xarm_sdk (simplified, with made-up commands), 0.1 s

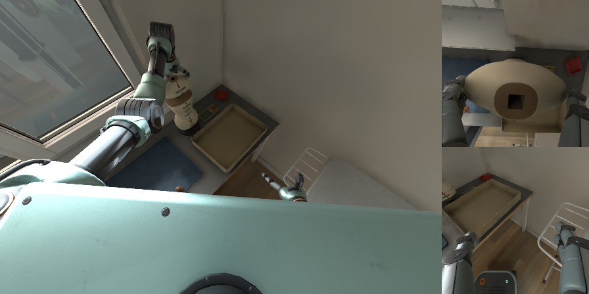R 302 -241 273, 77 3 -63, 3 -100 -1, 126, tips 0 -75 146, 12 74 147, -12 74 147. L 698 275 372, 10 12 -99, 77 -64 0, 126, tips 0 86 139, 12 -83 141, -12 -82 141. Base. Head 4 64. Camera 115 5 896, 44 3 -90, 7 -100 0
right.set_servo_cartesian([302.2, -240.8, 272.6, -178.8, -50.7, 0.8])
right.set_gripper_position(850)
right.move_thumb(0.0, -74.9, 145.6)
right.move_index(11.5, 73.7, 146.7)
right.move_middle(-11.5, 73.7, 146.7)
left.set_servo_cartesian([698.2, 275.1, 372.5, 179.7, -9.0, 50.3])
left.set_gripper_position(850)
left.move_thumb(0.0, 85.7, 139.0)
left.move_index(11.5, -82.7, 140.9)
left.move_middle(-11.5, -82.3, 141.4)
base.move(0.0, 0.0, 0.0)
head.move(4.2, 63.7)

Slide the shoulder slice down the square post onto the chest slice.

right.set_servo_cartesian([302.2, -240.9, 272.6, -178.8, -50.7, 0.8])
right.move_index(11.5, 73.6, 146.8)
right.move_middle(-11.5, 73.6, 146.8)
left.set_servo_cartesian([698.6, 275.0, 372.2, 179.7, -9.0, 50.3])
left.move_thumb(0.0, 54.1, 149.4)
left.move_index(11.5, -52.7, 150.9)
left.move_middle(-11.5, -59.3, 149.4)
base.move(0.0, -0.1, 0.0)
